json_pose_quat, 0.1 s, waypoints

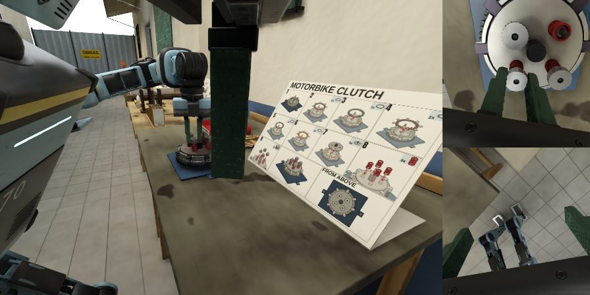R 398 -338 253, 0 0 -100, -35 -94 0, 110. L 441 215 98, 0 0 -100, 100 -4 0, 22. Base. Camera 389 -398 307, 21 91 -36, 98 -22 1
{"right": {"position": [0.398, -0.338, 0.253], "rotation": [0.000, 0.984, -0.180, 0.000], "gripper": 0.110}, "left": {"position": [0.441, 0.215, 0.098], "rotation": [0.001, -0.722, -0.692, 0.002], "gripper": 0.022}, "base": [0.000, 0.000, 0.000]}

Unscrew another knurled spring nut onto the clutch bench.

{"right": {"rotation": [-0.002, 0.984, -0.177, 0.000]}, "left": {"position": [0.440, 0.216, 0.098], "rotation": [0.001, -0.724, -0.690, 0.002], "gripper": 0.010}, "base": [-0.001, 0.000, 0.001]}
